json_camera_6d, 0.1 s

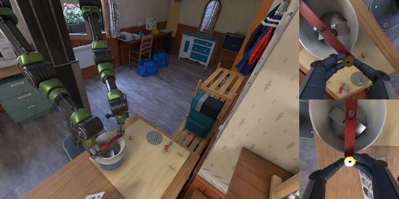R -289 272 716, 1 82 58, 85 30 -44, 16, tips 0 -17 144, 12 16 145, -12 16 145. L -164 184 840, -7 85 52, -7 -53 85, 15, tips 0 16 143, 12 -16 146, -12 -16 145. Base. Camera 1654, 7 -78 -62
{"right": {"position": [-0.289, 0.272, 0.716], "rotation": [0.528, -0.495, 0.690, 0.849, 0.296, -0.438], "gripper": 0.016, "thumb": [0.000, -0.017, 0.144], "index": [0.012, 0.016, 0.145], "middle": [-0.012, 0.016, 0.145]}, "left": {"position": [-0.164, 0.184, 0.840], "rotation": [-0.995, -0.019, -0.095, -0.071, -0.527, 0.847], "gripper": 0.015, "thumb": [0.000, 0.016, 0.143], "index": [0.012, -0.016, 0.146], "middle": [-0.012, -0.016, 0.145]}, "base": [0.000, 0.000, 0.000]}

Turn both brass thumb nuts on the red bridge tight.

{"right": {"position": [-0.287, 0.272, 0.716], "rotation": [0.872, -0.250, 0.421, 0.490, 0.482, -0.726], "gripper": 0.001, "thumb": [0.000, -0.001, 0.138], "index": [0.012, 0.001, 0.139], "middle": [-0.012, 0.002, 0.140]}, "left": {"position": [-0.164, 0.185, 0.839], "rotation": [-0.907, -0.311, 0.286, 0.403, -0.440, 0.802], "gripper": 0.001, "thumb": [0.000, -0.004, 0.134], "index": [0.012, 0.002, 0.138], "middle": [-0.012, 0.001, 0.138]}, "base": [0.000, 0.000, 0.000]}
